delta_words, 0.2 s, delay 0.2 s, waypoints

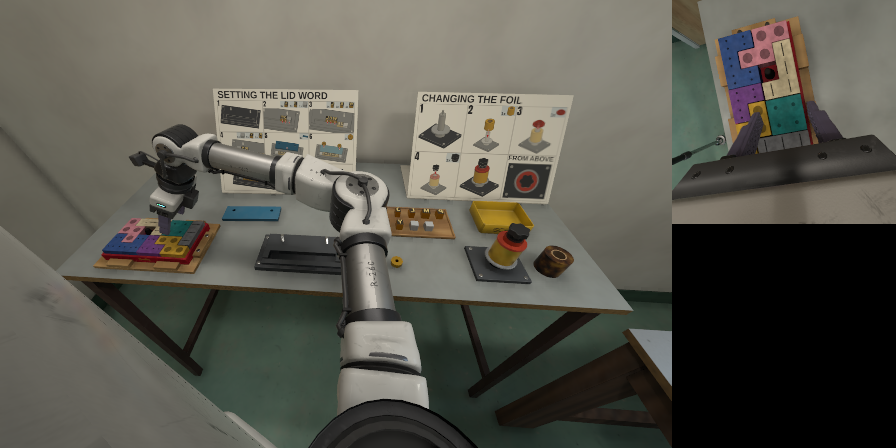R -402 439 469, -45 89 4, 6 -1 100, 62. Base. Camera 510, 0 70 72, 100 0 0

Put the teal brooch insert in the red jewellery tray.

R right 4 up 41 near 4 tipaway 0 open 40 B500500500
